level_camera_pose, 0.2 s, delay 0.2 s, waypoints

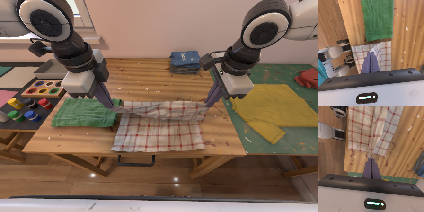R 185 322 278, 0 99 15, -7 -15 99, 2. L -177 308 262, 0 99 12, 1 -12 99, 2. Base. Camera 1303, 0 77 63, 100 0 0
R546580320500599515493485599002 L456577315500599512501488599002 B500500500

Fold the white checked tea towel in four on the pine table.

R546586314500600507493493600001 L456583310500600504501496600005 B499500500
